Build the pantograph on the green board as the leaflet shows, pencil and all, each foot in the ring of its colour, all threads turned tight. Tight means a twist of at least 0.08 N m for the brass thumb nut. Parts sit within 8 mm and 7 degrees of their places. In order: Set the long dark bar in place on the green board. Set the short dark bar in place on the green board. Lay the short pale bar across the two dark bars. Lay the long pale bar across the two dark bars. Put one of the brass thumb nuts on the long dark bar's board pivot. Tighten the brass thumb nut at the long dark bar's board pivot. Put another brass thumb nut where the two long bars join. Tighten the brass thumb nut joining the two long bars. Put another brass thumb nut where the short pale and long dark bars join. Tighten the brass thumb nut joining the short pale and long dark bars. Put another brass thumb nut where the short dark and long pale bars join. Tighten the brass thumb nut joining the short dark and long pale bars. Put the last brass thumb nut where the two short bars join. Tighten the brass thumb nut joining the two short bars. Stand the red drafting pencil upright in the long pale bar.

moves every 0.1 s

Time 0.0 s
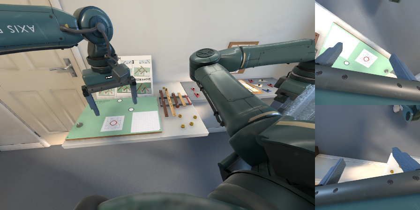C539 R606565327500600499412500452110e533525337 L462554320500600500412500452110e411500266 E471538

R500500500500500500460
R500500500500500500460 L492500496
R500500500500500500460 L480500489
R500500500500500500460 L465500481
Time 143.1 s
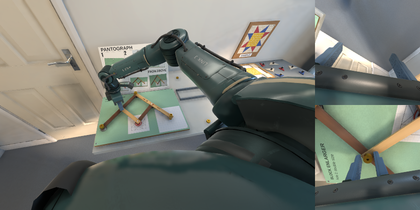C549 R444618352500600499545499411029e510531340 L363548256500600500418500443110e373515185 E465549

R500500500500464500500
R500500500500448500500
R500500500500443500500
R500500500500442500500
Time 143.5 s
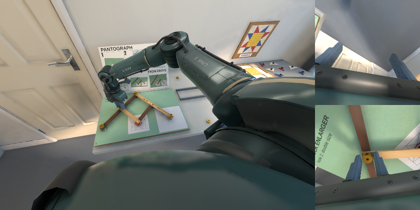C549 R444618352500600499591499458029e511532340 L363548256500600500418500443110e373515185 E465549

R500500500500441500500
R500500500500442500500
R499500500500442500500
R500500500500442500500e500500500
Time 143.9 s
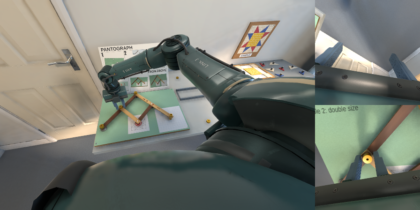C549 R444618352501600499590500544029e512535341 L363548256500600500418500443110e373515185 E465549

R500500500500442500500
R500500500500442500500
R500501500499442500500
R500500500499442500500
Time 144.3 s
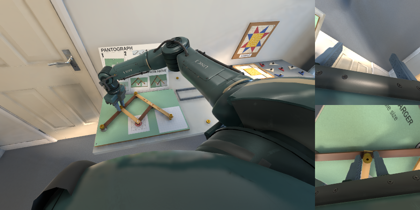C549 R444619352501600499524501597029e512536341 L363549256500600500418500443110e373515185 E465549

R500499500500442500500
R500500500500442500500
R500500500500442500500
R500500500500442500500
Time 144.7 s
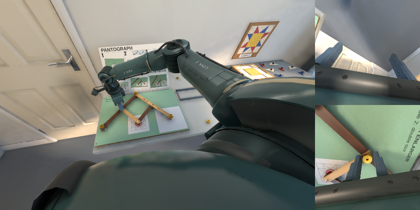C549 R444618352501600499441501581029e513537341 L363549256500600500418500443110e373515185 E465549

R500500500499442500500
R500500500499455500500
R500500500500478500500
R500500500
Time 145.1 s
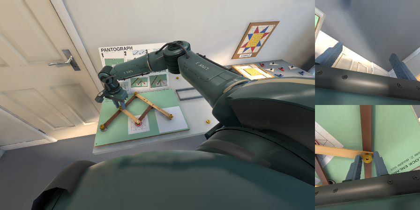C549 R444618352501600499405501532029e513538341 L363549256500600500418500443110e373515185 E465549

hold
hold
R500500500500500500472
hold
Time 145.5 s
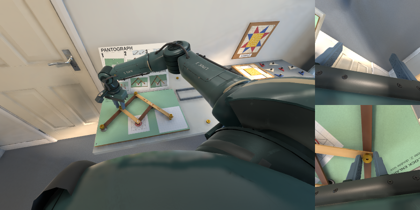C549 R444618352501600499405501531022e513538341 L363549256500600500418500443110e373515185 E465549

hold
hold
R500500500500513500500e499497500
R500500500500535500500
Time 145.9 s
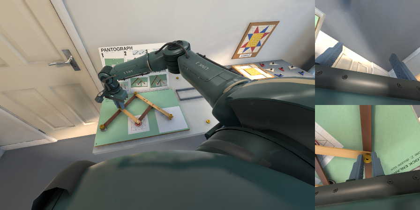C549 R444618352501600499408501538019e513538341 L363549256500600500418500443110e373515185 E465549

R500500500500550500500
R500500500500555500500
R500500500500556500500
R500500500501556500500e499496500
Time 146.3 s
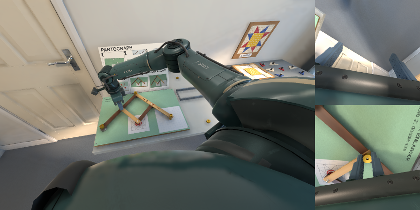C549 R444618352501600499462502593019e513537341 L363548256500600500418500443110e373515185 E465549

R500500500501556500500 Le500499500
R500500500500556500500
R499500500500556500500
R500501500500555500500
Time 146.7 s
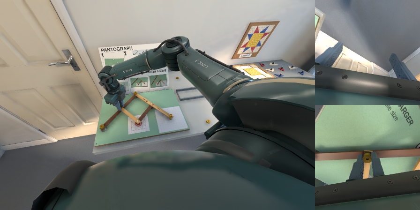C549 R444618352501600499544501590019e512535341 L363549256500600500418500443110e373515185 E465549

R500500500501556500500
R500500501501556500500
R500500501500556500500
R500500500500556499500
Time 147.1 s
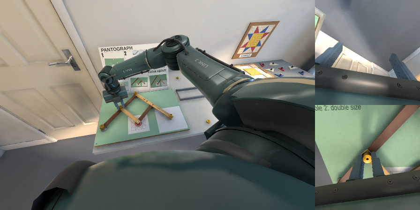C549 R444618352500600499596500528019e512534341 L363549256500600500418500443110e373515185 E465549

R500500500500556499500
R501500500500556500500
R501500500501556500500e497493499 Le500500500
R500500500500556499500
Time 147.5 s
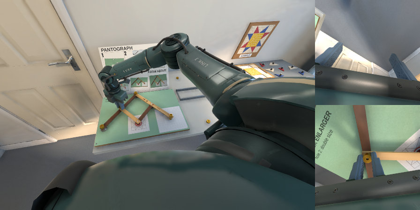C549 R444618352500600499585499447019e511533340 L363549256500600500418500443110e373515185 E465549

R500500501500556500500
R500500501501556500500
R500500501500543500500
R500500500500522500500
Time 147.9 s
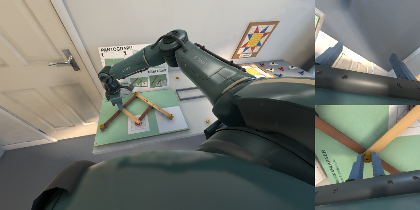C549 R444618352501600499526499403020e510531340 L363548256500600500418500443110e373515185 E465549

hold
hold
hold
R499500501500501500512
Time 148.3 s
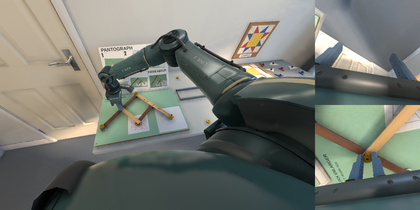C549 R444618352501600499521499402020e510531340 L363549256500600500418500443110e373515185 E465549

hold
hold
hold
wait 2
R501486500
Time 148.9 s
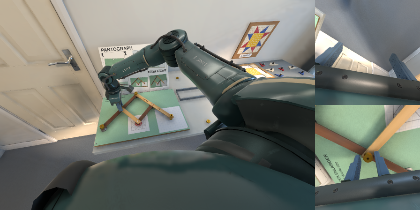C549 R444618352501600499520499402032e510531340 L363549256500600500418500443110e373515185 E465549

R505473499500498500504
R521474497500487500500
R539483495500474500500
R552493494500465500500
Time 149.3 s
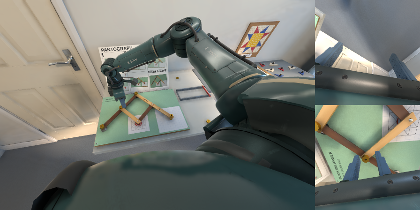C549 R453609351500600499539499408036e521523343 L363549256500600500418500443110e373515185 E465549

R559499492499461500500
R561501491499459500500e558493504
R562501491500459500500e558495499
R562502490500459499500e561503495
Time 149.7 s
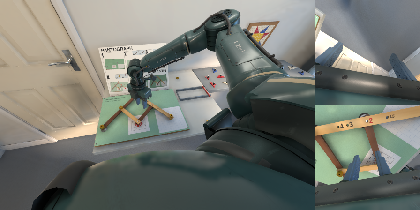C549 R475609348500600499580500440036e546521345 L363549256500600500418500443110e373515185 E465549

R562502490500459499500e566510489
R562502491500459499500e565514483
R562502492499459499500e566518476
R561501491499459500500e564518468
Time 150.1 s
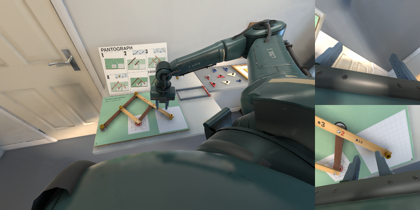C549 R502609344500600499600500498036e575526338 L363548256500600500418500443110e373515185 E465549

R562502491500458500500e564520459
R562501492500458500500
R562501492500459499500
R562502491500459499500
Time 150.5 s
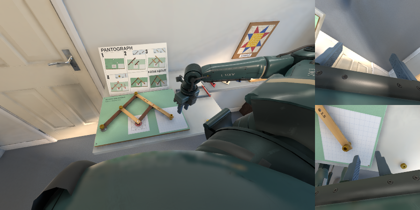C549 R533609340500600499578501562036e601535317 L363549256500600500418500443110e373515185 E465549

R562502491500459499500
R561501491500459500500
R558502491500461500500e520510439
R546507493500469499500e512505455
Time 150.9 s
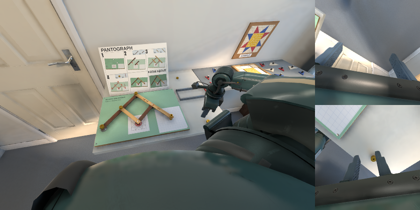C549 R559610335500600499529501596036e615541288 L363549256500600500418500443110e373515185 E465549

R532512496500478499500e505502474
R517518498500487499500
R506521499
R500515500
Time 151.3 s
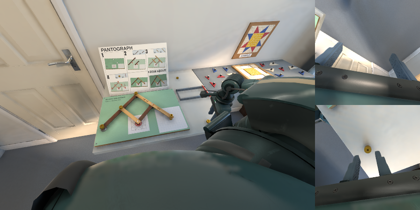C549 R568617334501600499508501600036e616540282 L363548256500600500418500443110e373515185 E465549

R500505500
R500500500
hold
hold
hold
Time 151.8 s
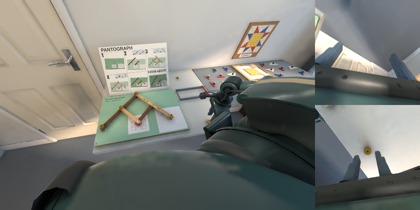C549 R568618334501600499508501600036e616540283 L363548256500600500418500443110e373515185 E465549

R500510500
R500520500
R500522500
R500519500
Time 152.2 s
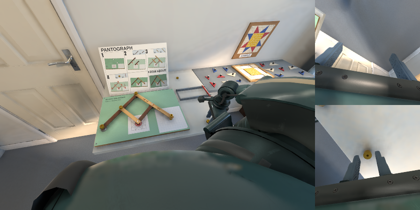C549 R568625334501600499508501600036e616540286 L363548256500600500418500443110e373515185 E465549

R499511500
hold
R500500500
R500500500500500501464
